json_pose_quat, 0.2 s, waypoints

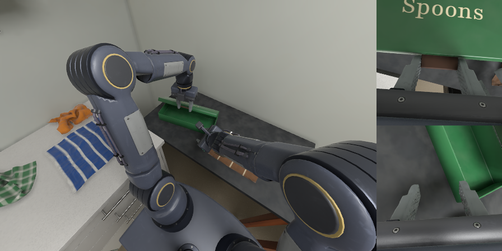R 380 206 67, 40 56 -73, 90 -9 42, 56. L 421 346 146, -2 -1 -100, 24 -97 0, 51. Base. Camera 33 46 629, 50 36 -79, 58 -81 0
{"right": {"position": [0.380, 0.206, 0.067], "rotation": [0.053, -0.643, -0.672, -0.364], "gripper": 0.056}, "left": {"position": [0.421, 0.346, 0.146], "rotation": [0.003, 0.993, 0.121, -0.010], "gripper": 0.051}, "base": [0.000, 0.000, 0.000]}

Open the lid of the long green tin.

{"right": {"position": [0.386, 0.161, 0.077], "rotation": [0.045, -0.659, -0.685, -0.308], "gripper": 0.088}, "left": {"position": [0.439, 0.351, 0.164], "rotation": [0.000, 0.992, 0.121, 0.025], "gripper": 0.048}}
